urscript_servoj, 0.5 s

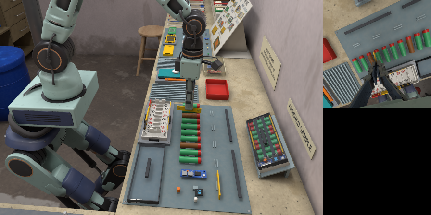R joints -4 21 -5 113 4 46 5, 465 0 879, -1 1 -100, -14 -99 -1, 2. Torso joints 282. Camera 439 -811 1421, -7 82 -57, 100 8 -1
servoj([-0.0740, 0.3731, -0.0953, 1.9746, 0.0619, 0.8018, 0.0803])
rq_move(251)
set_torso([0.282])

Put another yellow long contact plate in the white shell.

servoj([-0.1860, 0.2807, -0.2987, 2.1325, 0.1311, 0.7539, 0.8715])
rq_move(255)
